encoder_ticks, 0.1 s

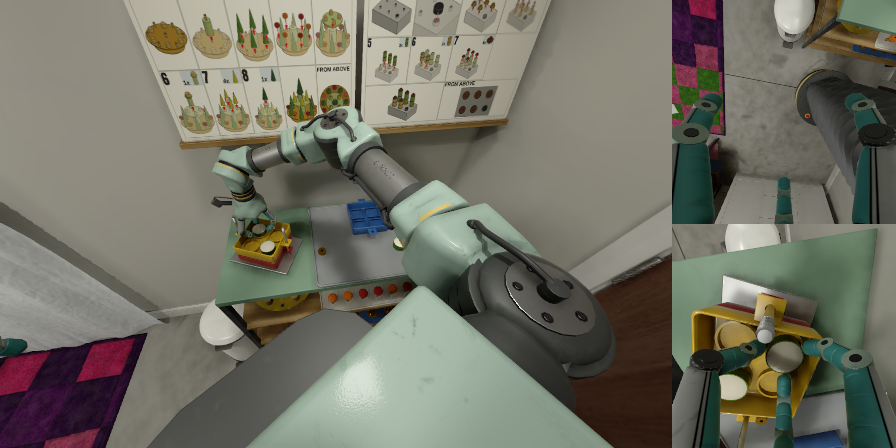R joints 92 21 -115 70 -107 78 -84, 613 -156 85, 8 -3 -100, 36 -93 6, 48, tips 0 -32 146, 28 16 146, -28 16 146. L joints 112 61 -86 124 -114 129 -60, 369 289 336, 0 0 -100, 19 -98 0, 142, tips 0 82 147, 71 -41 147, -71 -41 147. Torso joints 400. Base. Head -39 48. Camera 87 -49 633, 52 -42 -74, -63 -78 0
3091,2283,743,2848,830,2938,1091,48,0,-32,146,28,16,146,-28,16,146,3319,2743,1070,3459,748,3512,1371,142,0,82,147,71,-41,147,-71,-41,147,400,0,0,2048,1602,2594

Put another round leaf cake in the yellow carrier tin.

3101,2285,743,2854,832,2945,1091,50,0,-33,146,29,16,146,-28,17,146,3319,2743,1070,3459,748,3512,1371,142,0,82,147,71,-41,147,-71,-41,147,400,0,0,2048,1603,2594
